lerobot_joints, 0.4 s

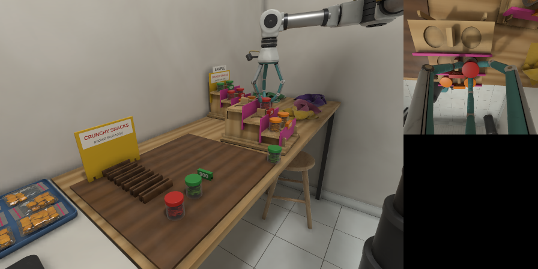R joints 78 72 -81 98 -95 88 -38, 480 -377 168, 0 0 -100, -43 -90 0, 39, tips 0 -26 199, 23 12 199, -22 12 199. Torso joints 413. Base. Camera 103 471 370, 62 -70 -36, -76 -64 -6
{"j1.pos": 78.4, "j2.pos": 71.6, "j3.pos": -80.5, "j4.pos": 98.1, "j5.pos": -94.8, "j6.pos": 88.2, "j7.pos": -38.4, "grip.pos": 22, "thumb_x.pos": 0.0, "thumb_y.pos": -26.2, "thumb_z.pos": 198.8, "index_x.pos": 22.9, "index_y.pos": 12.3, "index_z.pos": 198.7, "middle_x.pos": -21.9, "middle_y.pos": 12.0, "middle_z.pos": 198.6, "t1.pos": 413.2, "forward.pos": 0.0, "left.pos": 0.0, "turn_left.pos": 0.0}

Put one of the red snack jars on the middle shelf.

{"j1.pos": 77.4, "j2.pos": 71.9, "j3.pos": -80.8, "j4.pos": 98.7, "j5.pos": -95.9, "j6.pos": 86.6, "j7.pos": -37.8, "grip.pos": 13, "thumb_x.pos": 0.0, "thumb_y.pos": -9.8, "thumb_z.pos": 194.6, "index_x.pos": 4.7, "index_y.pos": -1.8, "index_z.pos": 191.9, "middle_x.pos": -4.6, "middle_y.pos": -1.4, "middle_z.pos": 192.6, "t1.pos": 413.2, "forward.pos": 0.0, "left.pos": -0.1, "turn_left.pos": 0.0}
